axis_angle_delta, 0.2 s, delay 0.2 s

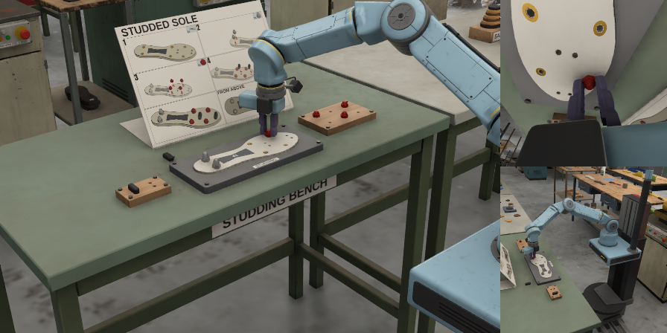R 716 86 919, 0 0 -100, 92 39 0, 16. Base. Camera -480 1065 1608, 71 -54 -45, -62 -79 -3

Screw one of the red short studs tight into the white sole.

position: -0.1 0.5 0.0; rotation: 0.00 0.00 -1.00 32.4; gripper: 0.0
base: 0.0 0.0 0.0
